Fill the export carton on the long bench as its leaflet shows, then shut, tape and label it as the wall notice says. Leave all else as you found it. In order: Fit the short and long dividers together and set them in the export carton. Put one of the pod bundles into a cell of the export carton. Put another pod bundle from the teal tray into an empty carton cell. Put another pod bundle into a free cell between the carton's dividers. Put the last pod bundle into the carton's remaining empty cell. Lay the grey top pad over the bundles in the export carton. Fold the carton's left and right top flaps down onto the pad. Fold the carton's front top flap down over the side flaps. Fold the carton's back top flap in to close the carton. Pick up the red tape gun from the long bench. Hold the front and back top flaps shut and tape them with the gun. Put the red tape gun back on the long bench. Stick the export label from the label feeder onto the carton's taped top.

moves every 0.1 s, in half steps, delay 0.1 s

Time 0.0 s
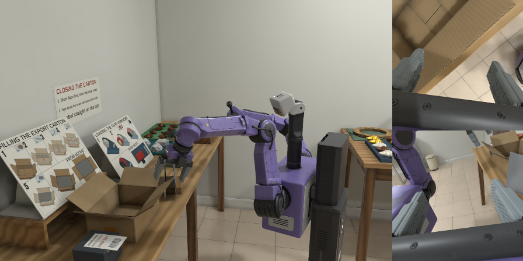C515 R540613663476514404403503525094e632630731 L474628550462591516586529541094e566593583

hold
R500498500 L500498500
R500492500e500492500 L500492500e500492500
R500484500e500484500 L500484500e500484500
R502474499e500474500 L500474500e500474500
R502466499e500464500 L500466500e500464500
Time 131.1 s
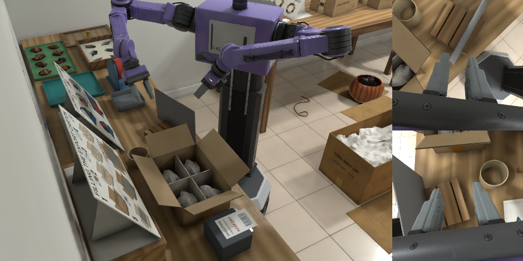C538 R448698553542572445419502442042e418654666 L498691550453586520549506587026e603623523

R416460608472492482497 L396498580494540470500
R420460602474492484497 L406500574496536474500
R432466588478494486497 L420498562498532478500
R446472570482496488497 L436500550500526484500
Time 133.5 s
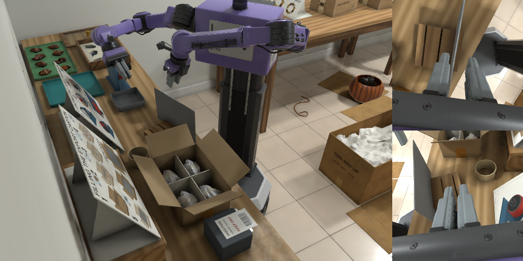C538 R431690574552554434422500438001e435675687 L477691566479594527571496570026e568622530

R502498500500500500497 L500506500
L500528502
L498554504
R500500500 L496578506
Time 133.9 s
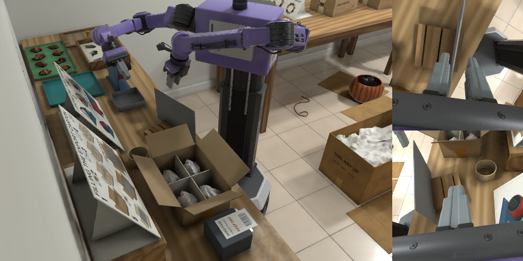C538 R431689575552554434422500438000e435675687 L477694566479594527571496570026e567624530

L494588508
L492588512e474536500
L490580516e470530506
L488572518e470530508
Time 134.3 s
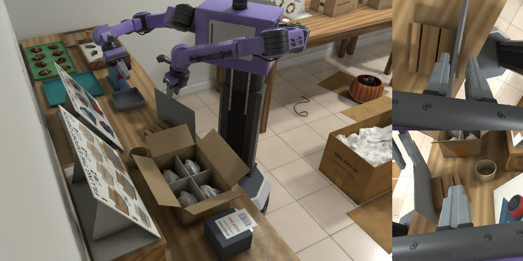C538 R431690574552554434422500438000e435675687 L475709568479594527571495570026e563630529

L490560516
L494540510
hold
hold
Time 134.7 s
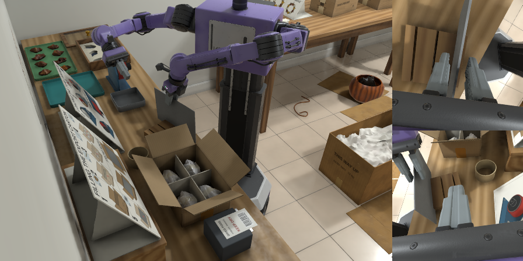C538 R431690574552554434422500438000e435675687 L474716570479594527571496570026e560634530

L500500500500500500496
hold
L500498500500500500496
hold
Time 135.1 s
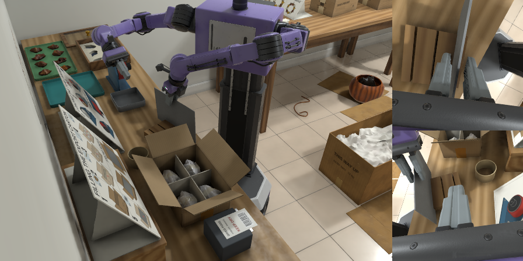C538 R431690575552554434422500438000e435675687 L474716570479594527571496570019e560634530

L500500500500500500496
hold
L500500500500500500496
hold
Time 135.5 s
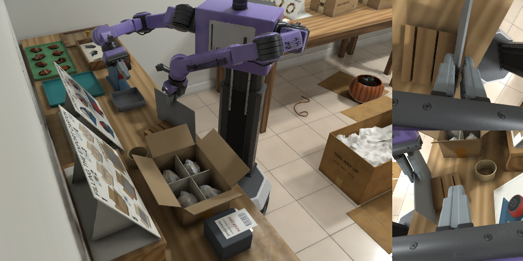C538 R431690574552554434422500438000e435675687 L474716570479594527571496570011e560634530

L502500500500500500497
hold
L502500500500500500497
hold
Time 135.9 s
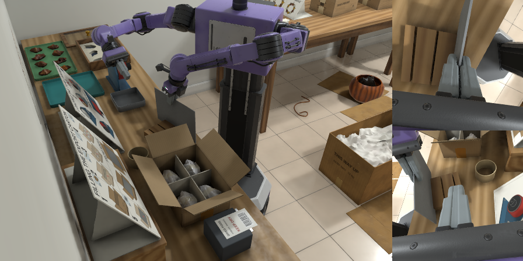C538 R431690575552554434422500438000e435675687 L474716570479594527571496570006e560634530

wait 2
L500478498
L498456498
L498430496
L498418496
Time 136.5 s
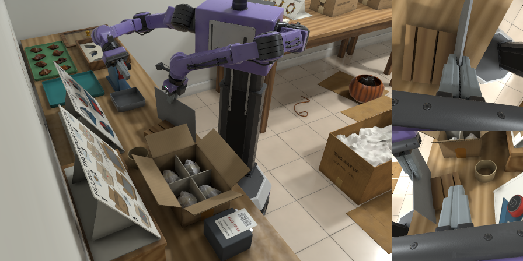C538 R431690574552554434422500438000e435675687 L474712569479594527571496570006e561631530

L500410498
L500406498
L500396498
L500386496498500502500e520446514
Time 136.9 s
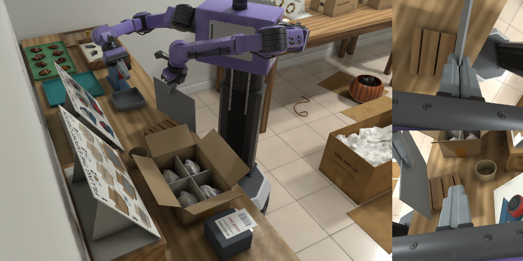C538 R431690574552554434422500438000e435675687 L474698569479594527571496570006e564625531

L500384488488496510500e530434518
L502392478476492518500e542426520
L506420468464488528500e552424522
L506452460454486534500
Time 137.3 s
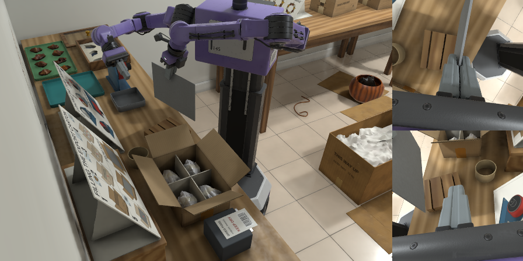C538 R431690574552554434422500438000e435675687 L474680566473594519569505572006e570614534

L508476456450484538500
L508490454448482540500
L508494454448482540500
L508498454448482538500
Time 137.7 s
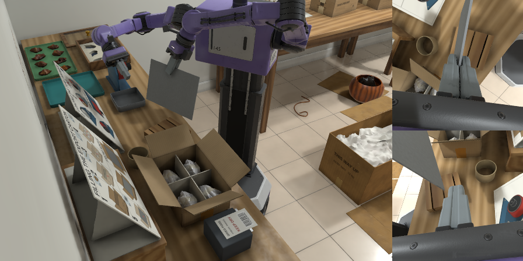C538 R431690574552554434422500438000e435675687 L475676559453588490558539572006e577603540

L510502456448482538500
L510510458448482538500
L512526458450482536500
L510542462454484534500
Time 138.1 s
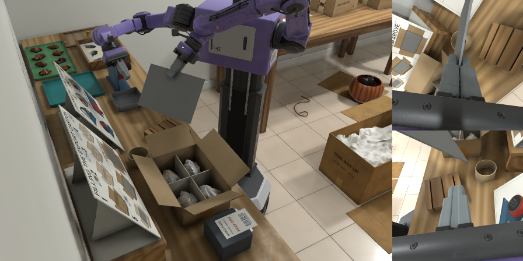C538 R431690575552554434422500438000e435675687 L477677551438567458538572559006e577594551

L508550468462488528500
L506548478470490522500
L504534488482494514500
hold
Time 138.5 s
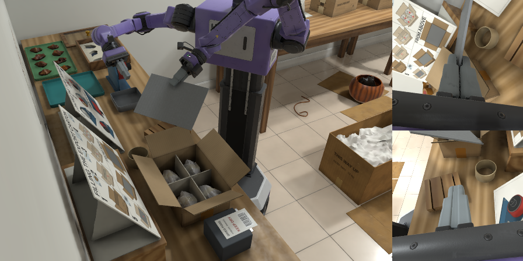C538 R431690574552554434422500438000e435675687 L478684547434550444525585547006e566595557

L502506498
hold
hold
hold
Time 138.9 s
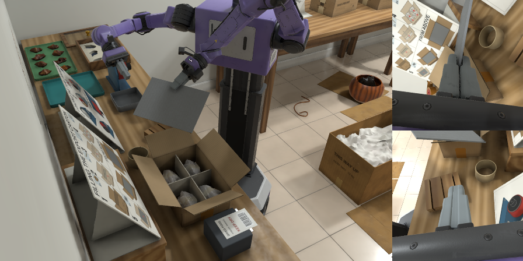C538 R431690574552554434422500438000e435675687 L478685547433547442523586545006e565596557

B500500502
B500500509
B500500520
R502500498 B500500533
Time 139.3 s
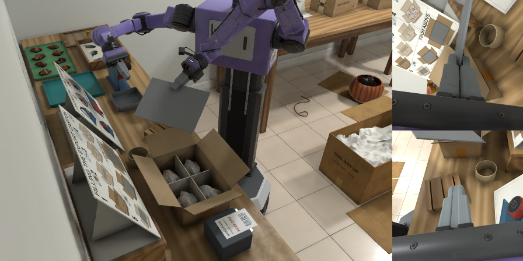C538 R432690572554554435423500436000e433675684 L480685545435547441522586545006e567596558

R502500496 B500500543
L502500496 B500500552
B500500560
R502498498 B500500568
